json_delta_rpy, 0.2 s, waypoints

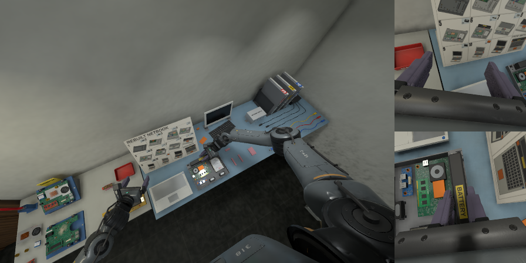R 436 -181 64, -1 65 -76, 100 1 0, 26. L 446 209 233, 71 -32 -63, -42 -91 0, 94. Base. Camera 217 -29 967, 41 -21 -89, -45 -89 0

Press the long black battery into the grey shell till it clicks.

{"right": {"position": {"x": -0.4, "y": 0.4, "z": -0.7}, "grip": 0.00}, "left": {"position": {"x": 0.1, "y": -0.1, "z": 0.2}}, "base": {"forward": -0.1, "left": 0.0, "turn_left": 0.0}}
